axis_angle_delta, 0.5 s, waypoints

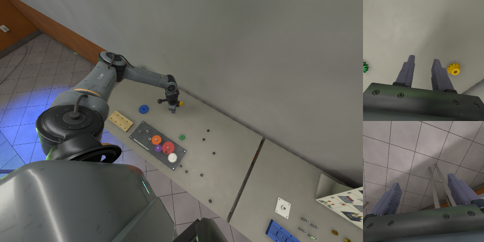R 20 -440 95, 0 0 -100, 0 100 0, 94. L 391 420 88, 0 -1 -100, 69 72 -1, 36. Base. Head 54 69. Camera 193 45 929, 21 29 -93, 81 -59 0

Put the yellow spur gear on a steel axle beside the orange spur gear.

right position: 0.0 0.0 -0.1
left position: 9.9 4.4 -2.4; rotation: 0.48 -0.44 -0.76 0.6
base: 0.0 0.0 0.0
head: -0.2 0.0
